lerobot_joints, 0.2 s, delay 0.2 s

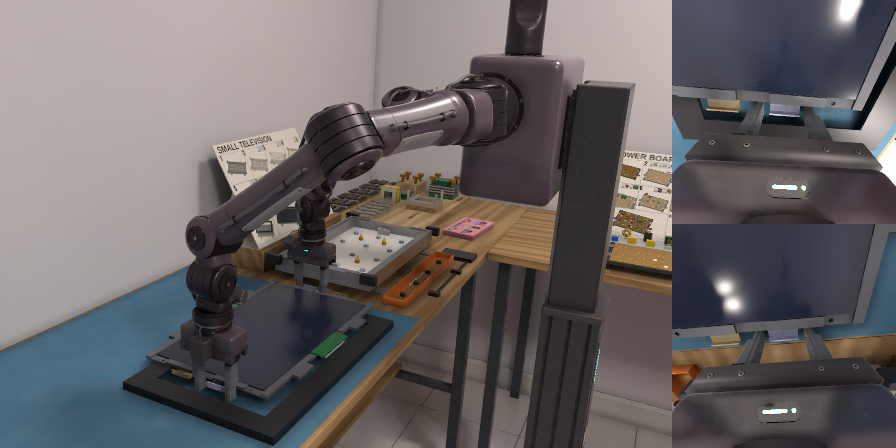R joints 81 -9 -123 58 -58 9 72, 491 54 -9, 0 0 -100, 100 0 0, 56. L joints 83 72 -123 76 -51 7 7, 410 529 -9, 0 0 -100, -100 0 0, 56. Torso joints 805. Base. Camera -223 1308 604, 44 -85 -29, -88 -47 3
{"right_j1.pos": 81.4, "right_j2.pos": -9.0, "right_j3.pos": -123.2, "right_j4.pos": 57.5, "right_j5.pos": -58.2, "right_j6.pos": 9.0, "right_j7.pos": 71.8, "right_grip.pos": 51, "left_j1.pos": 83.4, "left_j2.pos": 71.7, "left_j3.pos": -123.1, "left_j4.pos": 75.8, "left_j5.pos": -50.8, "left_j6.pos": 7.0, "left_j7.pos": 7.4, "left_grip.pos": 51, "t1.pos": 805.5, "forward.pos": 0.0, "left.pos": 0.0, "turn_left.pos": 0.0}

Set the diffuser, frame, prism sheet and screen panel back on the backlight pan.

{"right_j1.pos": 81.0, "right_j2.pos": -9.1, "right_j3.pos": -123.4, "right_j4.pos": 57.1, "right_j5.pos": -58.0, "right_j6.pos": 8.8, "right_j7.pos": 71.6, "right_grip.pos": 51, "left_j1.pos": 82.8, "left_j2.pos": 71.3, "left_j3.pos": -123.1, "left_j4.pos": 75.4, "left_j5.pos": -50.2, "left_j6.pos": 7.1, "left_j7.pos": 7.6, "left_grip.pos": 51, "t1.pos": 805.5, "forward.pos": 0.1, "left.pos": -0.1, "turn_left.pos": 0.0}
